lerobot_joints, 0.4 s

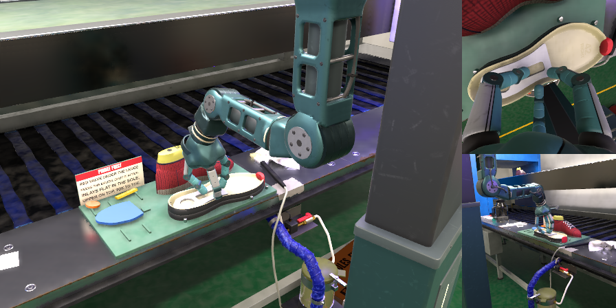R joints 12 -9 102 14 -63 133, 367 -74 850, -5 -23 -97, -88 -45 15, 32, tips 0 -27 153, 21 12 153, -18 11 151. Torso joints 816. Base. Camera -250 583 1400, 58 -68 -45, -76 -65 0
{"j1.pos": 12.2, "j2.pos": -9.4, "j3.pos": 102.1, "j4.pos": 14.1, "j5.pos": -62.9, "j6.pos": 133.2, "grip.pos": 22, "thumb_x.pos": 0.0, "thumb_y.pos": -27.3, "thumb_z.pos": 153.0, "index_x.pos": 21.4, "index_y.pos": 12.4, "index_z.pos": 153.1, "middle_x.pos": -18.4, "middle_y.pos": 10.6, "middle_z.pos": 151.4, "t1.pos": 816.0, "forward.pos": 0.0, "left.pos": 0.0, "turn_left.pos": 0.0}

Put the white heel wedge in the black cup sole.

{"j1.pos": 12.1, "j2.pos": -10.3, "j3.pos": 110.5, "j4.pos": 19.0, "j5.pos": -72.3, "j6.pos": 122.0, "grip.pos": 58, "thumb_x.pos": 0.0, "thumb_y.pos": -50.3, "thumb_z.pos": 152.3, "index_x.pos": 41.7, "index_y.pos": 24.2, "index_z.pos": 152.5, "middle_x.pos": -44.4, "middle_y.pos": 25.7, "middle_z.pos": 152.1, "t1.pos": 815.9, "forward.pos": 0.0, "left.pos": 0.0, "turn_left.pos": 0.0}
